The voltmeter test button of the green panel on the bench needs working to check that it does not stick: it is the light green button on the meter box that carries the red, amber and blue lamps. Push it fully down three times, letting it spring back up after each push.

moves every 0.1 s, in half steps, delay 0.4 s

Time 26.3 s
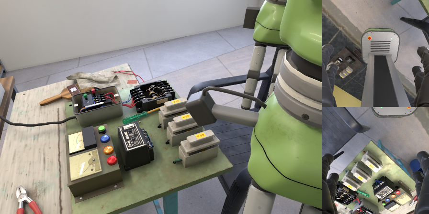C539 R546561342500600500459500409126t518426647i518574647m482574647r482426647e612527314 L526562281500600500542500591126t518574647i518426647m482426647r482574647e568527222

hold
Rt500508503i500496502m500496502r500504502
Rt500537510i500481507m500481507r500519507
Rt500569507i500458510m500458510r500542510
Rt500591489i500447507m500447507r500553507
Rt500578476i500451502m500451502r500549502
Rt500545479i500470499m500470499r500530499
Rt500520487i500489499m500494500r500506500
R502500500t499515488i500482498m500497499r500503499
Rt496502497i500475489m500495491r500505491
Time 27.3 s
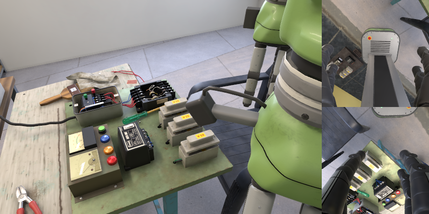C539 R546561342500600500459500409031t518492655i518539656m482539656r482461656e612527314 L526562281500600500542500591126t518574647i518426647m482426647r482574647e568527223

Rt488488501i500471473m500492474r500508474
Rt486483501i500481457m500499458r500501458
Rt486480501i500487458m500504464r500496464
Rt494488500m500502476r500498476
Rt496492500i500504493m500502493r500498493
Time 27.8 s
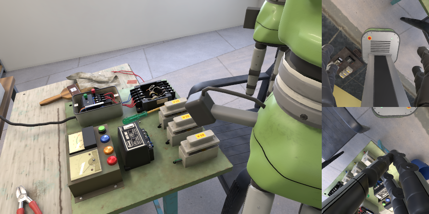C539 R546562342500600500459500409000t517521644i518529657m482510654r482490654e613527314 L526562281500600500542500591126t518574647i518426647m482426647r482574647e568527223

Rt498497500i500502497m500503497r500497497
Rt499500500i500501497m500503498r500497498
R486500503500500502500t500499501i500500497
R467504509502500504500t500501501
R442510519505500508500t500499501i500499499m500500499r500500499
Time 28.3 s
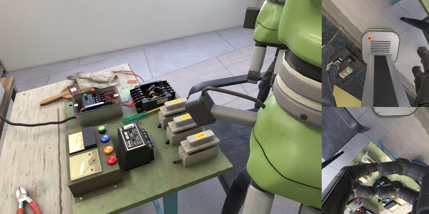C539 R546562342500600500459500409000t501500645i518512612m482509611r482491611e613527314 L526562281500600500542500591126t518574647i518426647m482426647r482574647e568527223

R418516527505500512500t500502500
R405520533505500514500e432530528
R402524531505500514500e434524526
R402526531507500515500e438526524
R404528531508500517500 L504498498
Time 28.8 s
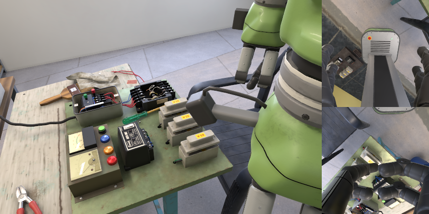C539 R540563344497600502459500409000t500499647i518512609m482511609r482489609e607530317 L526562281499600500542500591126t518574647i518426647m482426647r482574647e568527223

R404530531508500517500
R406532531507502515500
R406534531507502515500
R408538530506500518500
R408542530506500518500
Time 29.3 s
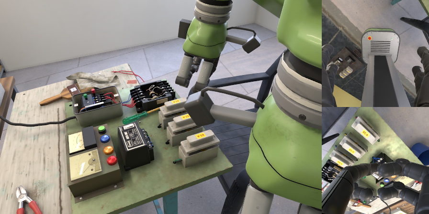C539 R514570353487599506459500409000t500500646i518512608m482511608r482489608e589537324 L526562281500600500542500591126t518574647i518426647m482426647r482574647e568527223

R410542530508500517500
R412544530508500517500
R412546530508500517500
R412550528508500517500
R414552528507500515500
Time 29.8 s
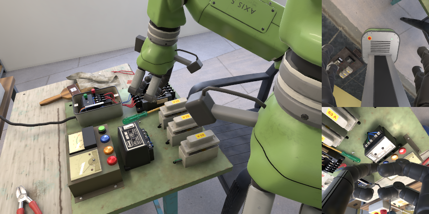C539 R488580361476596511458500409000t500500646i518512608m482511608r482489608e573541329 L526562281499600500542500591126t518574647i518426647m482426647r482574647e569527222

R426552525505500516500
R438546520505500514500
R455538514505500512500
R469528509503500510500
R484518505
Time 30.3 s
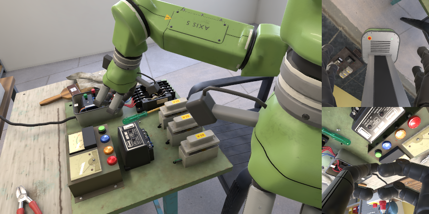C539 R464593369465592517458501409000t500500646i518512608m482511608r482489608e559539333 L526562281499600500542500591126t518574647i518426647m482426647r482574647e569527222

R494506503502500504500
hold
hold
hold
hold
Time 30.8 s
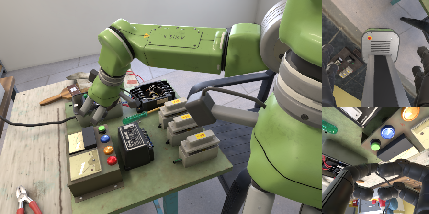C539 R452602373458589519458500409000t500500646i518512608m482511608r482489608e551536336 L526562281500600500542500591126t518574647i518426647m482426647r482574647e569527222

hold
R504498500
hold
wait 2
R500514500
R498530502
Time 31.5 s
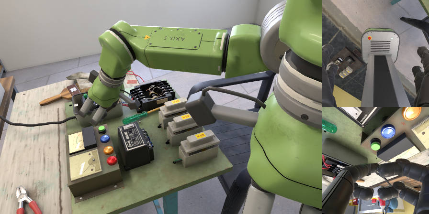C539 R452602373457588520458500409000t500500646i518512608m482511608r482489608e551536336 L526562281500600500542500591126t518574647i518426647m482426647r482574647e569527222

R500538502e484484505
R500538500e486484505
R502532500
R504522500
R504514500
R504516498
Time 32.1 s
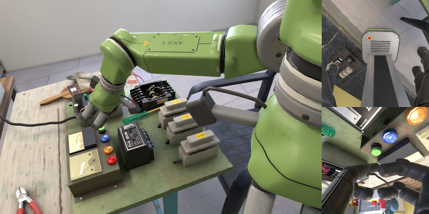C539 R452609374458588520458500409000t500500646i518512608m482511608r482489608e549534337 L526561281500600500542500591126t518574647i518426647m482426647r482574647e569527222

R502514498
R502512498 L500500500
R504512498t501499501
hold
Rt501498502
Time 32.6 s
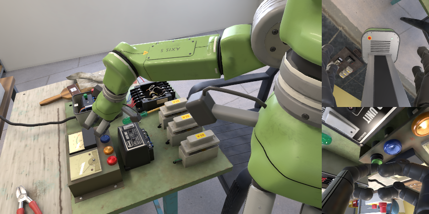C539 R451614374457588520458500409000t500501646i518512608m482511608r482489608e547533338 L526562280500600500542500591126t518574647i518426647m482426647r482574647e569527222

Rt501497502
hold
R504500498
R504490498t501496503
R504476498
R504470498
R504486498t500499500
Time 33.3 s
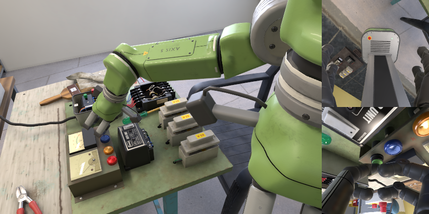C539 R451614374457588520458500409000t500502646i518512608m482511608r482489608e547533338 L526562281500600500542500591126t518574647i518426647m482426647r482574647e568527223

R504506500t500502499
R502520500
R500522500t500502499
R500518500
R504516498
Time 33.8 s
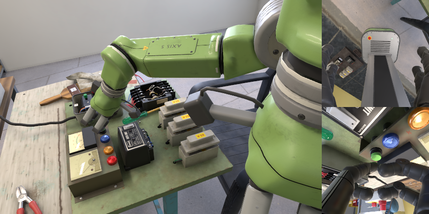C539 R452611373457588520458500409000t501498648i518512608m482511608r482489608e549534337 L526562281500600500542500591126t518574647i518426647m482426647r482574647e569527222

R506514497
R506510497
R506502497t501498501
R506490497
R504476498t501497501
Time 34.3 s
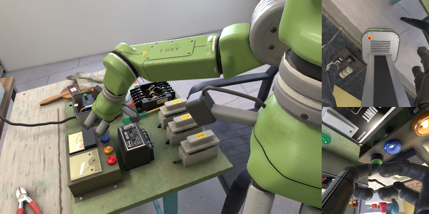C539 R451614374457588520458500409000t500502646i518512608m482511608r482489608e547533338 L526562281500600500542500591126t518574647i518426647m482426647r482574647e568527223

R504470498
R504484498t500499501
R504506500t500501500
R502520500
R500524500
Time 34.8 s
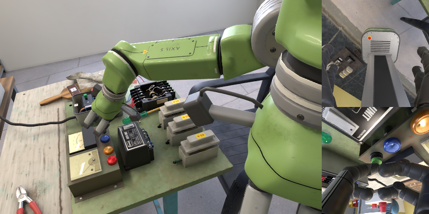C539 R451612374457588520458500409000t500500647i518512608m482511608r482489608e548534337 L525562281500600500542500591126t518574647i518426647m482426647r482574647e568527223

R500520500
R504516498
hold
hold
hold
